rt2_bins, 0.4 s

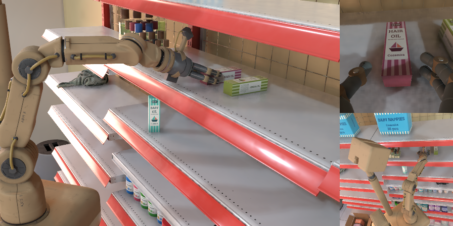R 450 267 1407, 66 67 -35, 71 -70 -1, 58, tips 0 -38 122, 10 35 123, -10 35 123. Camera 611 -694 1666, -24 90 -36, 96 27 2

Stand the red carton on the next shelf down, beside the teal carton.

0 146 145 122 124 130 128 143 128 132 128 128 124 128 128 123 128
